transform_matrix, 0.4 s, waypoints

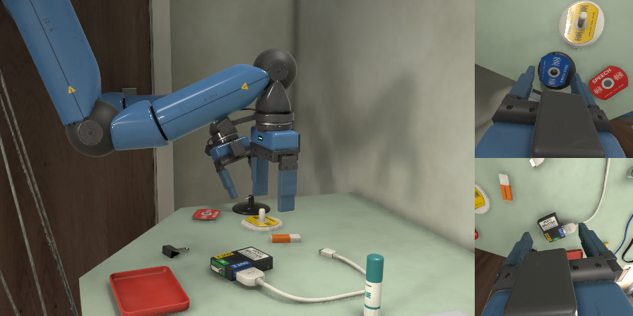R 480 -348 139, 0 0 -100, 0 -100 0, 94. L 586 3 55, 27 -40 -88, -96 -10 -25, 74. Camera 69 -1167 405, 38 90 -21, 92 -39 0
right matrix: 1.000 0.001 0.000 0.480 0.001 -1.000 0.000 -0.348 0.000 0.000 -1.000 0.139; gripper: 0.094
left matrix: -0.008 -0.963 0.270 0.586 -0.910 -0.105 -0.401 0.003 0.414 -0.249 -0.876 0.055; gripper: 0.074

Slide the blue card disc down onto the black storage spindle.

left matrix: -0.023 -0.962 0.270 0.589 -0.906 -0.095 -0.413 -0.004 0.423 -0.254 -0.870 0.041
